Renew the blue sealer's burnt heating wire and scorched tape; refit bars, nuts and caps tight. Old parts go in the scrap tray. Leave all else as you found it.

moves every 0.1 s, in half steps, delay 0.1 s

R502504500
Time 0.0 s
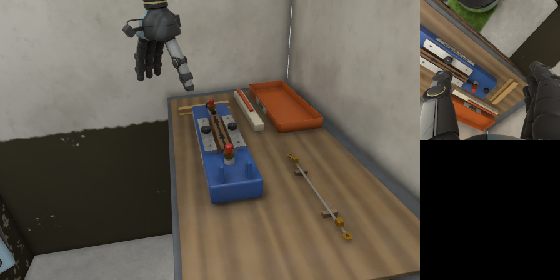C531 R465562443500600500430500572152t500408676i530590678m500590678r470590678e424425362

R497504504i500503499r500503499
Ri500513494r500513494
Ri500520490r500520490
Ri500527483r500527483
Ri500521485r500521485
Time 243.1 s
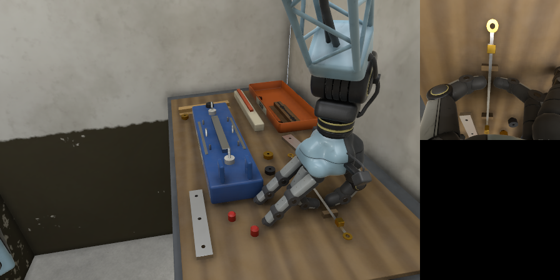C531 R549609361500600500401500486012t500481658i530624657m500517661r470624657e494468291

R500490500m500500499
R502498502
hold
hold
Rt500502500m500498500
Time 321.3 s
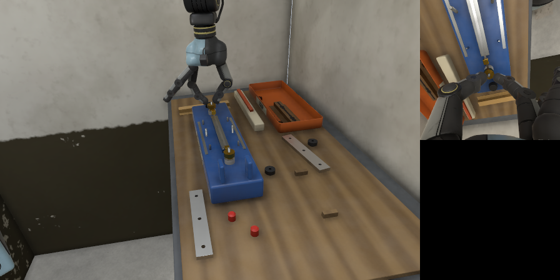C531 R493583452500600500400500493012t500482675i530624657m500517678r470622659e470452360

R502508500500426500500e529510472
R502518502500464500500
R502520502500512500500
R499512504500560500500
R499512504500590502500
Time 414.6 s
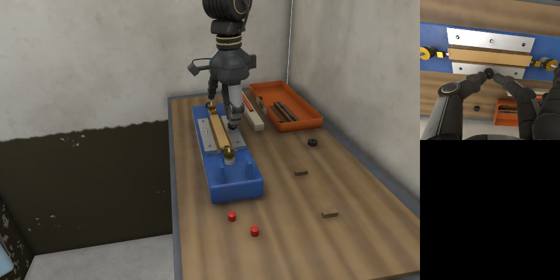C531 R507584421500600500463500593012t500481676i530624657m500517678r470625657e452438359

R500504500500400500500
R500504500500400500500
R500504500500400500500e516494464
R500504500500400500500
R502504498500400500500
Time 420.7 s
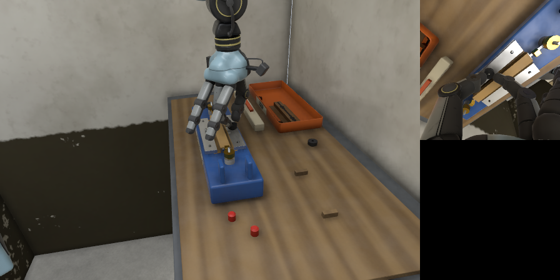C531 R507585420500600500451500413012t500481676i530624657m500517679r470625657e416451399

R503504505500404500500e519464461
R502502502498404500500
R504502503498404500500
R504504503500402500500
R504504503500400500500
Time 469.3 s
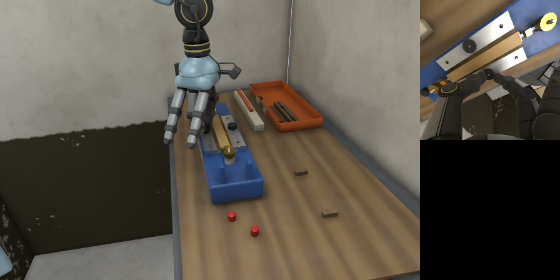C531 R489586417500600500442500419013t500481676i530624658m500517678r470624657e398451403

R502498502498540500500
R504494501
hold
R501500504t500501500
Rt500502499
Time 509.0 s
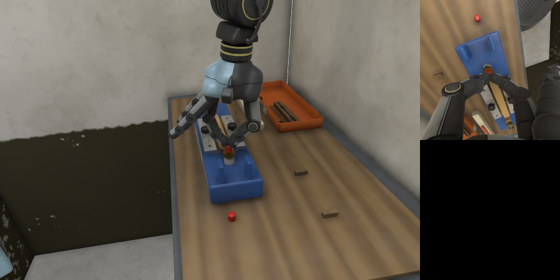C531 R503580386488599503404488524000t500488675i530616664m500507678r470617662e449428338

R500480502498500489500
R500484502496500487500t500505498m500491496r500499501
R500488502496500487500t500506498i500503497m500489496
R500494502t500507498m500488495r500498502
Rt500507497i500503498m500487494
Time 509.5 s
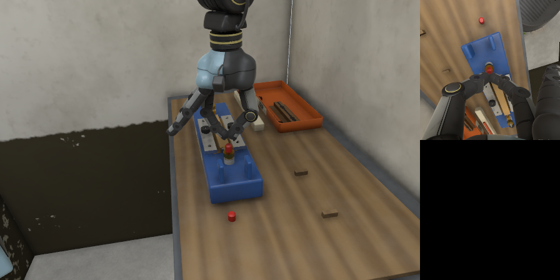C531 R502575386498600500403498524000t500488675i530615665m500507678r470617663e442424339

R504504503t500508497m500486494r500498502
R501504496i500505496m500487494
R498502475t500500498i500505496m500497496r500502498
R498502449500502498500t500491500i500505496m500510499r500507494
R497502418t500485500i500505496m500517500r500509492
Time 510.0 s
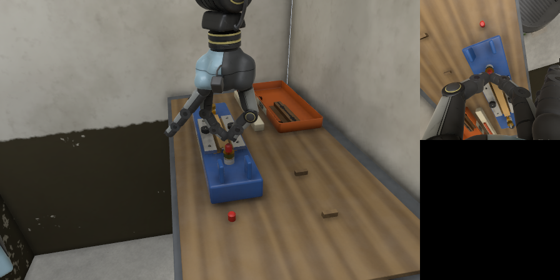C531 R502575380498600500403498525000t500487675i530620661m500509677r470617663e441423336

R496508400500504498500t500487501i500505495r500507494
R496522392
R496544404498504500500
R498574437t500499500
R501590472
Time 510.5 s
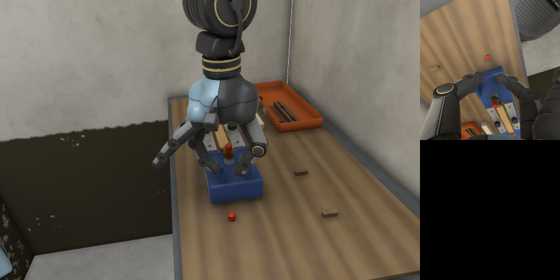C531 R501584356499600501404499527026t500474676i530624657m500524678r470624657e442422328

R501578492498500500500t500501500
R500550500m500499500
R498524502
hold
hold
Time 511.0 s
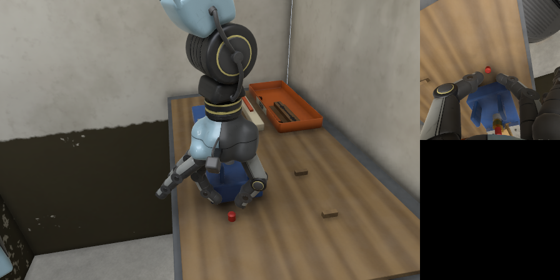C531 R501595354500600500404500527025t500475675i530625657m500523678r470624657e451427331

hold
hold
R506518503
R508534503
R508540503
R506536503
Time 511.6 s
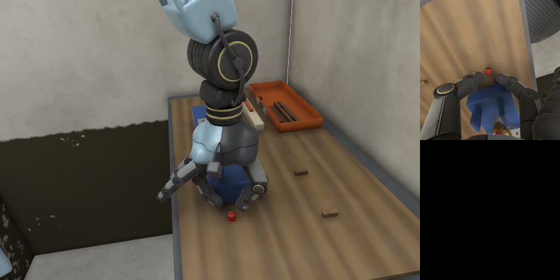C531 R501599355499600500404500527025t500475675i530625657m500523678r470624657e455430333

R502532502
R502528502
R502518502
hold
hold
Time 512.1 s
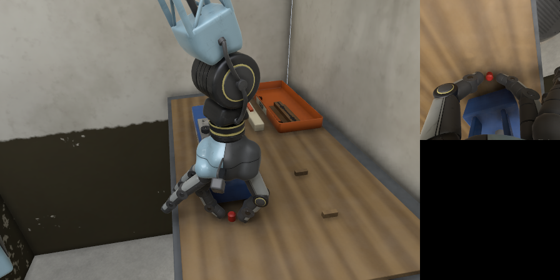C531 R502605355500600500404500527024t500475675i530625657m500523678r470624657e459433335

Rt500502500m500497500
Rt500504500m500496500
hold
Rt500504500m500495500
Rt500504500m500495500
Rt500504500m500494500
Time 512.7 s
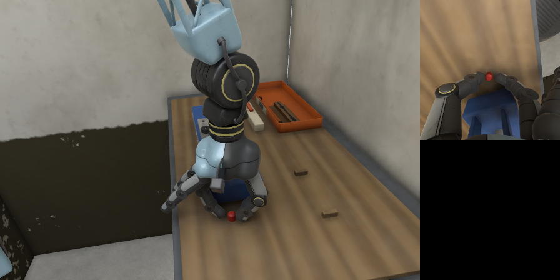C531 R501605355499600500404499527020t500479676i530625657m500521678r470624657e459433334

Rt500504500
Rt500504500m500494499
Rt500504500m500493499
Rt500504500
Rt500499500m500498499
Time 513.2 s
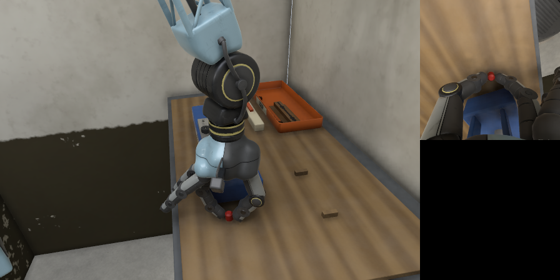C531 R501605355499600500404499527014t500484676i530625657m500520679r470624657e459433334

Rt500502499i500498502m500492497r500499501
Rt500506497i500495505m500486495r500494505
Rt500508497i500493506m500483494r500493506
R502496502i500492506r500492506
R502476502i500492506r500492506
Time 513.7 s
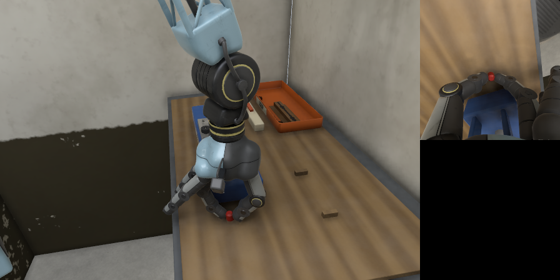C531 R502604355499600500404499527010t500484675i530617663m500518678r470618663e459432334

R502446502t500508497i500492506m500486495r500492506e442460480
R500414500i500492505r500492505
R500398514i500492505r500492505
R498394534i500492505r500492505
R497416566i500492505r500492505
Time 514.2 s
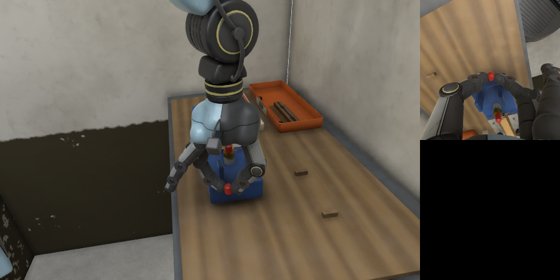C531 R502582358500600500404500527010t500484675i530606671m500518678r470605671e441422329

R492452598500498500500i500492504r500492504
R490484620r500493503
R489500628i500496502r500495502
R487502628500498502500i500496502r500497502
R487504626
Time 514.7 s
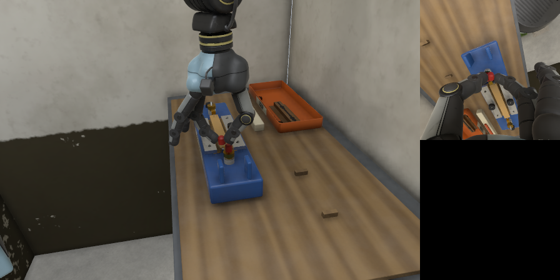C531 R499575387500600500404500526010t500484675i530597676m500518678r470596676e439423339

R489504626
R489504626
R489504626e497518556
R490504624502498500500
R489504626
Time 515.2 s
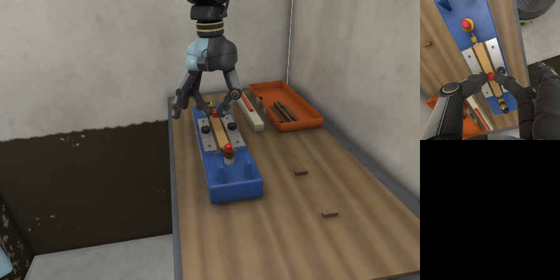C531 R496575420499600500403500525010t500484675i530595677m500518678r470595677e442430356

R490504624500498498500
R488506622500498498500
R488508620
R493516594
R497530554
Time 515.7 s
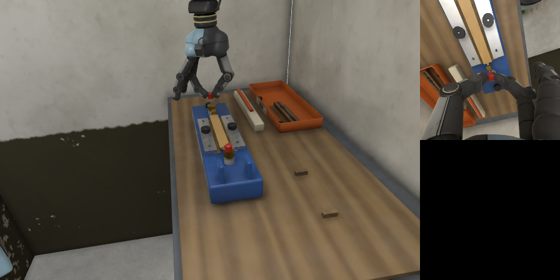C531 R493576450500600499403500524010t500484675i530595677m500518678r470595677e445441373

R500532522
hold
hold
R500504500
hold
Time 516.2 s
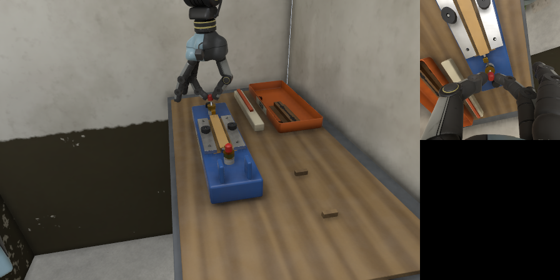C531 R493580453500600500403500524010t500484675i530595677m500518678r470595677e446444375

hold
R502506500
R504506499
R504506499
hold
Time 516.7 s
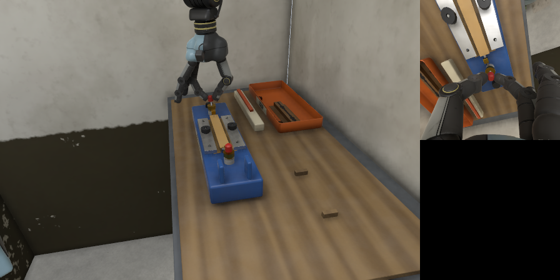C531 R493580452500600500403500524010t500484675i530595677m500518678r470595677e446444375

R502504502
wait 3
R502504502
R502508502
R502514502
R502516502
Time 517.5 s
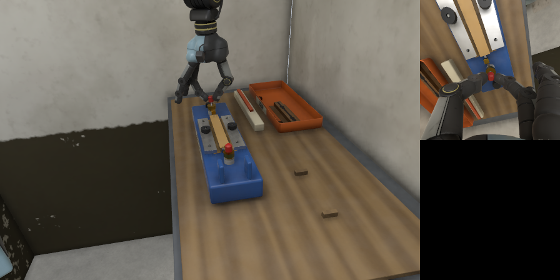C531 R494582452500600500403500524010t500484675i530595677m500518678r470595677e447444376

R502514502
hold
R502506502
R502504502
hold
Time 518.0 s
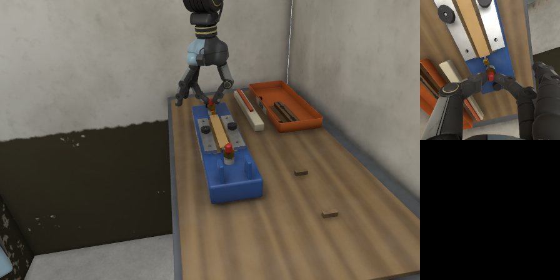C531 R494583452500600500403500524010t500484675i530595677m500518678r470595677e447445376

Rt500507498m500490497
Rt500502499m500497499
Rt500499500m500500499
Rm500500499
Rt500499500m500501500
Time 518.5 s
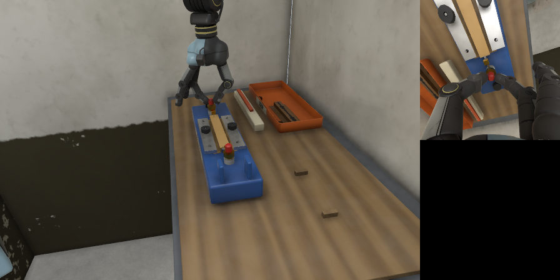C531 R494583452500600500403500524014t500483676i530595677m500520678r470595677e447445376

Rt500499500
Rt500497500m500502500
hold
Ri500502499r500502499
Rt500497500i500516491m500499500r500515491
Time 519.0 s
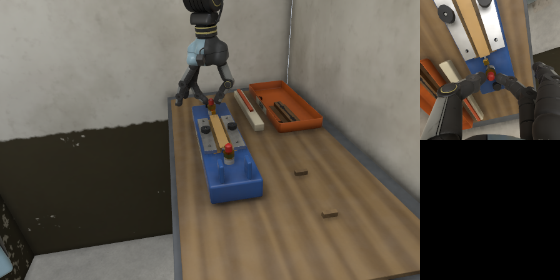C531 R494583452500600500403500524018t500480676i530595676m500522678r470595677e447445376

Ri500520488m500499500r500521488
Ri500519488r500522486
Ri500514490r500515489
Rt500499500i500510492
R502502502i500507494r500505496
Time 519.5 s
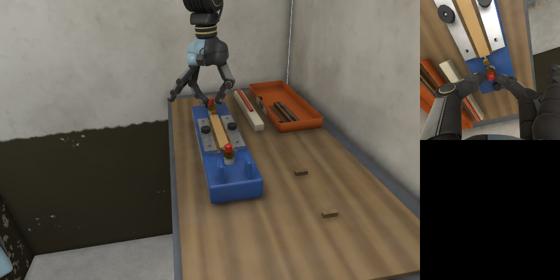C531 R494583452500600500403500524020t500478676i530620661m500521678r470621660e447445376

R502494502
R502488502500498502500
R502486500501498506500
R504490501503500509500r500501499
R504492501502500511500
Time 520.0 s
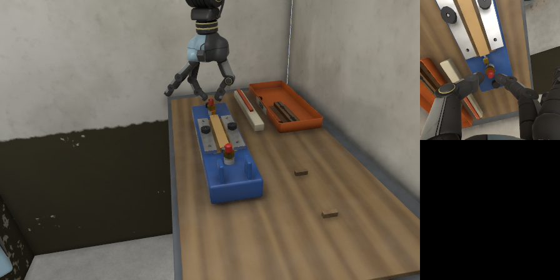C531 R494580452497600501403497524020t500477676i530624657m500521678r470624657e448444374

R502494502502500512500
R504496503502500512500
R504496503502500511500
hold
R500500502502500502500
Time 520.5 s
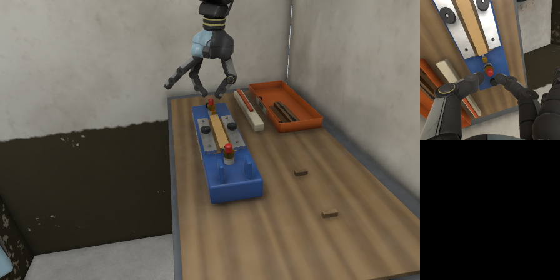C531 R494577452488599503403488523020t500477676i530624657m500521678r470625657e453445371

hold
hold
R502506502t500501500m500499500
Rt500505500m500496500
R502508502m500496500
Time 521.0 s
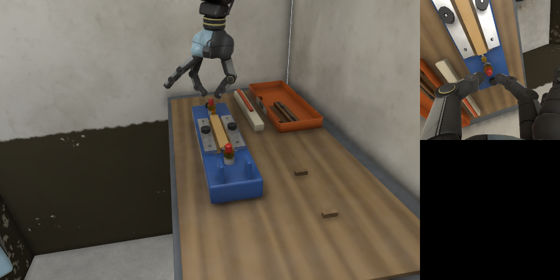C531 R493578452488599503404488523018t500478676i530624657m500520678r470625657e453445371

R500506502t500505500m500496500
R500508502t500505500m500495500
R499508504t500505500
R500512502t500505500m500495500
R500518502t500505500m500495500
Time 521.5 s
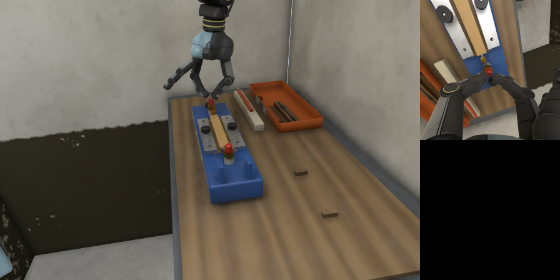C531 R493579452488599503404488523004t500486676i530624657m500513678r470625657e453446371

R500522502t500505500m500495500e491496503
R502524502t500499500m500495500
R497530504t500503499i500499501m500493497r500498502
R498534502t500502499i500497503m500492496r500496503
R498534502i500496504m500493497
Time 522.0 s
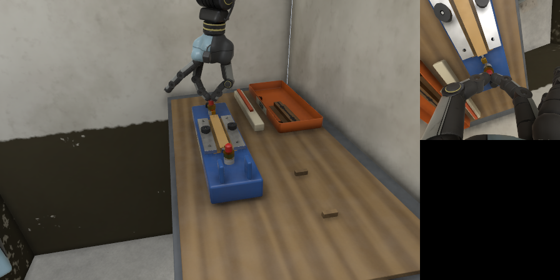C531 R494581452488599504404488523000t500489674i530623658m500511678r470623659e453446373

R495528503498500502500t500502500i500496504r500497502
R495516503i500496503r500497502
R497502504i500499500
R498492502498500498500
R498484502499500494500t500503499i500499500m500494498r500499501
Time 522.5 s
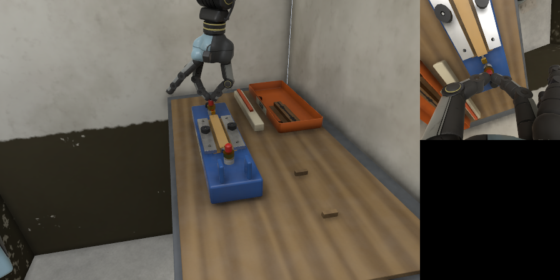C531 R493580452489599503404488524000t500489675i530619662m500509677r470618662e452446372

R498480502498500489500i500499501m500494498
R500482502496500487500t500504499i500498502m500493497r500499501
R501486504496500487500t500505498m500492496r500498502
R499490504498500489500t500506498i500498502m500491496r500498502
Ri500498502m500490496r500498502
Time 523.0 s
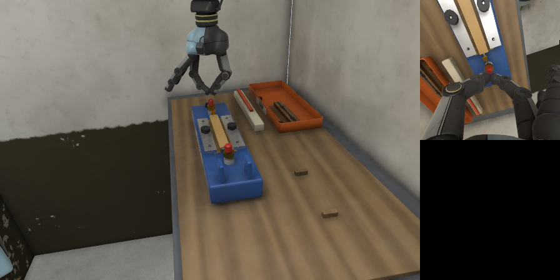C531 R493575452499600501403499524000t500489675i530617663m500508677r470617664e445442373

R502500502498500498500t500507497i500498502m500489495r500498502
Rt500505498i500494504m500491496r500494504
Rt500501500i500494504m500498499r500494504
R500500502t500499500i500497502m500499500r500498502
R500478500t500481507i500503498m500518506r500504497
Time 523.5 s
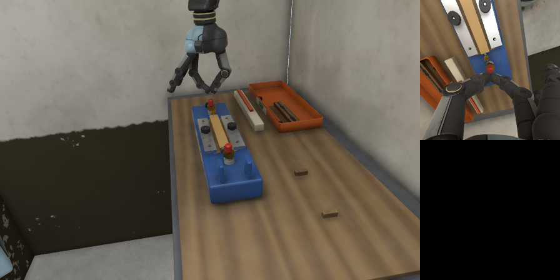C531 R493574452500600500403500524000t500489675i530611668m500509678r470611668e445441373

R497450495t500443509i500510493m500553508r500510493
R484420477t500423500i500513490m500576500r500511491
R469406456t500439494m500562494r500510492
R451414431
R442434419t500484494i500502498m500511495
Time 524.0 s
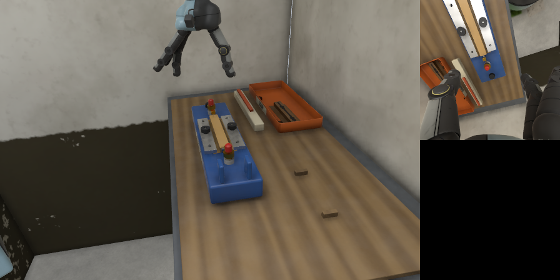C531 R486554443500600500403500524150t500414679i530623658m500588680r470624658e435429360

R451458431m500503498
R467474454
R485492479t500498499i500503498
R495500493
Ri500501498
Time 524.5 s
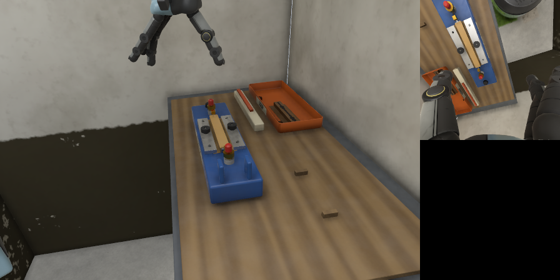C531 R478547432500600500403500524152t500408676i530624658m500590678r470625657e426421349

Ri500501499
hold
hold
hold
hold
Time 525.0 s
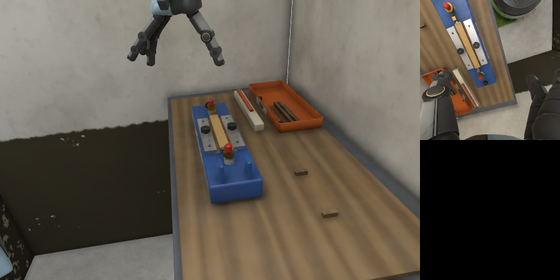C531 R478547432500600500403500524152t500407676i530625656m500590678r470625657e426421350

hold
hold
hold
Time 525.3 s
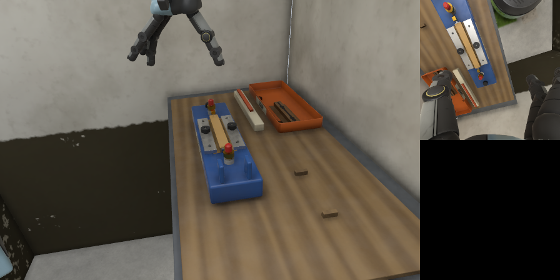C531 R478547432500600500403500524152t500407676i530625656m500590678r470625657e426421350

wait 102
R501504504
hold
hold
hold
hold
hold
hold
hold
hold
hold
hold
hold
hold
hold
hold
hold
hold
hold
hold
hold
hold
hold
hold
hold
hold
hold
hold
hold
hold
hold
hold
hold
hold
hold
hold
hold
hold
hold
hold
hold
hold
done
